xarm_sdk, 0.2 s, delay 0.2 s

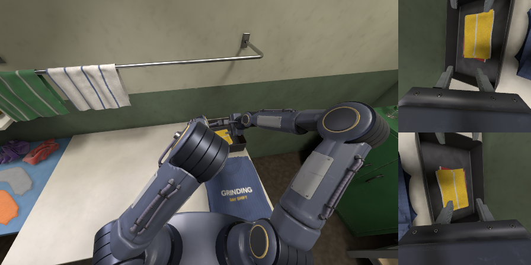R 608 -166 1009, 52 32 -79, 81 13 58, 50. L 585 -33 1011, 59 -13 -80, -81 -14 -57, 50. Base. Head 0 49. Camera 53 -5 1603, 66 0 -75, 0 -100 0
right.set_servo_cartesian([607.5, -166.3, 1009.3, 144.0, -11.1, 106.8])
right.set_gripper_position(388)
left.set_servo_cartesian([585.1, -33.1, 1010.9, -144.3, -10.8, -88.1])
left.set_gripper_position(389)
base.move(0.0, 0.0, 0.0)
head.move(-0.1, 48.8)

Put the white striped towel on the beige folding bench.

right.set_servo_cartesian([607.0, -164.3, 1010.0, 144.0, -10.9, 106.8])
left.set_servo_cartesian([584.6, -31.0, 1011.3, -144.3, -10.9, -88.1])
base.move(-27.2, 51.2, 1.6)
head.move(0.1, 48.7)
